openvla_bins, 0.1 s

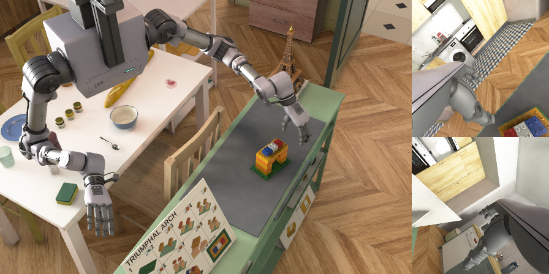R -324 289 1467, -2 100 3, 45 4 -89, 96, tips 15 -12 123, 26 105 124, 5 106 125, -16 106 122, -40 102 103. L 347 -8 1828, 3 69 72, -67 -52 52, 80, tips 15 0 124, 25 -94 126, 5 -94 126, -11 -40 66, -27 -38 60. Base. Camera 2356, -3 -69 -72

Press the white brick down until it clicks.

done
